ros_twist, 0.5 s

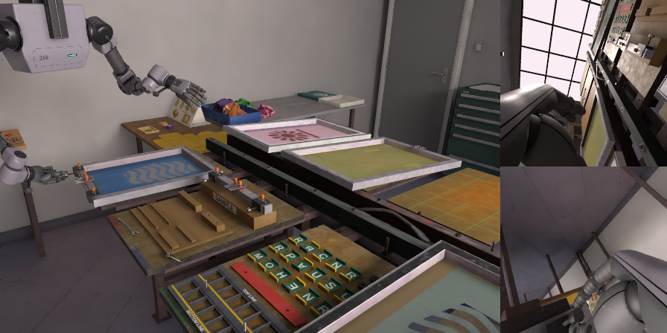R 88 -75 15, 37 93 0, -73 30 -61, 8, tips 13 30 124, 22 60 125, 5 45 63, -12 43 56, -28 41 51. L 427 413 282, 42 53 -74, -90 36 -26, 96, tips 15 12 123, 26 -105 124, 5 -106 125, -16 -106 122, -40 -102 103. Base. Camera 1662 -883 668, -54 76 -36, 81 58 0

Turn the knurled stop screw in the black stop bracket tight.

right_twist: {linear: {x: 0.002, y: 0.000, z: -0.006}, angular: {x: -0.76, y: -1.90, z: 0.00}}
right_gripper: {position: 0.010}
right_thumb: {thumb_x: 0.000, thumb_y: -0.005, thumb_z: 0.001}
right_index: {index_x: 0.000, index_y: 0.003, index_z: 0.000}
right_middle: {middle_x: 0.000, middle_y: 0.000, middle_z: 0.002}
right_ring: {ring_x: 0.000, ring_y: 0.000, ring_z: 0.000}
right_little: {little_x: 0.000, little_y: 0.000, little_z: 0.000}
left_twist: {linear: {x: 0.000, y: 0.000, z: 0.000}, angular: {x: 0.00, y: 0.00, z: 0.00}}
left_gripper: {position: 0.096}
left_thumb: {thumb_x: 0.000, thumb_y: 0.000, thumb_z: 0.000}
left_index: {index_x: 0.000, index_y: 0.000, index_z: 0.000}
left_middle: {middle_x: 0.000, middle_y: 0.000, middle_z: 0.000}
left_ring: {ring_x: 0.000, ring_y: 0.000, ring_z: 0.000}
left_little: {little_x: 0.000, little_y: 0.000, little_z: 0.000}
cmd_vel: {linear: {x: 0.000, y: 0.000}, angular: {z: 0.000}}
